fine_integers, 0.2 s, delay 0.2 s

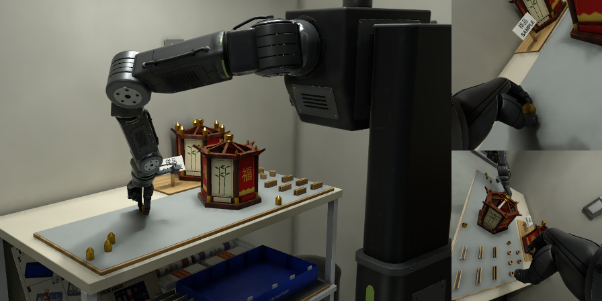R 545 -318 284, 0 0 -100, 51 86 0, 22, tips 12 16 104, 12 63 106, 5 36 62, -8 34 55, -18 33 50. L 569 243 27, 0 0 -100, -97 26 0, 22, tips 13 -23 105, 18 -58 106, 4 -59 106, -8 -34 56, -18 -33 50. Base. Camera -704 883 507, 79 -57 -22, -58 -81 0
54514,-31817,28449,-8325,-30246,24,2162,1204,1569,10432,1236,6341,10559,491,3641,6214,-789,3396,5520,-1811,3305,5038,56897,24349,2681,19088,-24951,-26,2248,1319,-2340,10501,1810,-5840,10614,364,-5855,10580,-839,-3355,5578,-1784,-3282,5011,0,0,0

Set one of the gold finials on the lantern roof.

54518,-31827,28446,-8327,-30246,27,2126,1223,1531,10428,1213,6279,10521,484,3639,6175,-789,3403,5518,-1801,3313,5040,56903,24349,2688,19087,-24950,-30,1276,1419,-2940,10401,1810,-5440,10514,364,-5555,10480,-846,-3406,5561,-1744,-3258,5026,6,2,2
